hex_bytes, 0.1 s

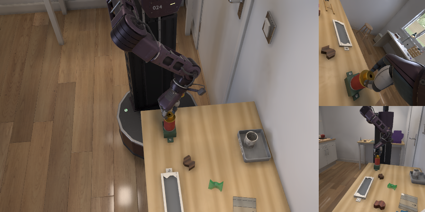R 27 1023 689, 0 100 0, -77 0 -64, 12, tips 13 22 104, 12 57 105, 6 37 55, -8 34 49, -18 34 44. Base. Camera 1146, -1 81 58, 100 1 0

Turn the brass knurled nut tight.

8008008008037FF97AFFF7F17A98227F186082880080080080180C7F6800800800800800800
